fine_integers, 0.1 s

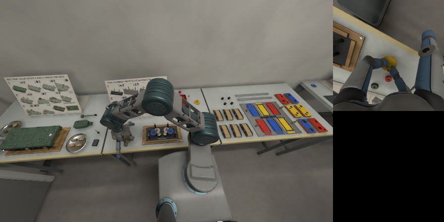R 301 400 55, 0 1 -100, 29 96 1, 8, tips 0 -13 156, 111 0 149, 0 14 157, -110 0 149. Base. Camera 12 159 756, 58 -4 -82, -7 -100 0
30065,40038,5549,4557,31081,109,831,0,-1325,15646,11067,0,14893,0,1405,15660,-10962,0,14899,0,0,0

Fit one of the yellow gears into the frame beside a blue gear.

31655,35419,7637,2924,31274,-30,0,0,-662,15291,10467,0,15293,0,360,15113,-10262,0,15299,-1,0,-2
